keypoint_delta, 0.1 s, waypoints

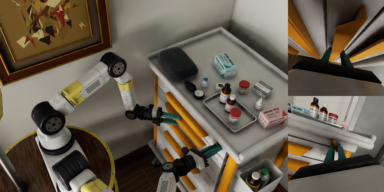R 316 1165 788, 86 0 50, 43 -50 -75, 14. L 165 1303 1058, 96 0 -27, 0 -100 0, 36. Camera 2157, -1 72 69, 100 2 0

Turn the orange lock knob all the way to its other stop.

R500500500505493490493507511 L499499500501538500501466500
